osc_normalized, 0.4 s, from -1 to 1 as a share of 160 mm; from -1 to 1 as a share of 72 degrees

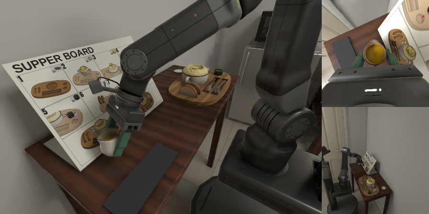R 411 364 55, 14 48 -86, 96 -28 0, 60. Base. Camera 122 530 365, 50 -67 -54, -81 -59 -2

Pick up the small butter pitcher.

[0.103, -0.537, 0.106, 0.001, -0.001, -0.155, 0.16, 0.000, 0.000, 0.000]
